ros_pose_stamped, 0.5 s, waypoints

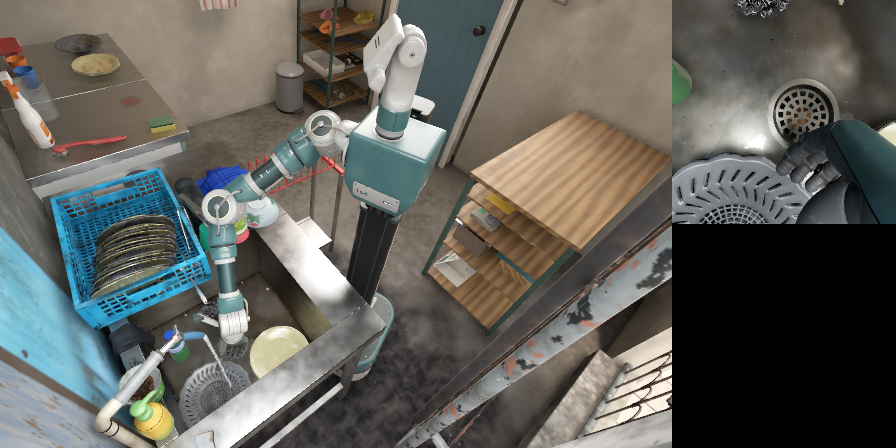R 539 -222 100, 63 9 -77, -71 -32 -62, 50, tips 15 16 125, 21 81 125, 4 83 125, -13 81 122, -27 83 109. Base. Camera 771 194 1251, -61 -26 -75, -48 87 9
pose: {position: {x: 0.5393, y: -0.2224, z: 0.0996}, orientation: {x: -0.775, y: 0.533, z: -0.250, w: 0.231}}
gripper: {position: 0.0504}
thumb: {thumb_x: 0.0152, thumb_y: 0.0164, thumb_z: 0.1246}
index: {index_x: 0.0208, index_y: 0.0808, index_z: 0.1254}
middle: {middle_x: 0.0039, middle_y: 0.0828, middle_z: 0.1255}
ring: {ring_x: -0.0125, ring_y: 0.0810, ring_z: 0.1219}
little: {little_x: -0.0271, little_y: 0.0827, little_z: 0.1091}
base: {forward: 0.0000, left: 0.0000, turn_left: 0.000}

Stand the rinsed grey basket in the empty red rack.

pose: {position: {x: 0.5278, y: -0.2268, z: 0.0940}, orientation: {x: -0.740, y: 0.610, z: -0.229, w: 0.167}}
gripper: {position: 0.0521}
thumb: {thumb_x: 0.0154, thumb_y: 0.0129, thumb_z: 0.1246}
index: {index_x: 0.0209, index_y: 0.0802, index_z: 0.1254}
middle: {middle_x: 0.0039, middle_y: 0.0809, middle_z: 0.1255}
ring: {ring_x: -0.0125, ring_y: 0.0816, ring_z: 0.1219}
little: {little_x: -0.0271, little_y: 0.0829, little_z: 0.1091}
base: {forward: -0.0001, left: 0.0001, turn_left: 0.000}
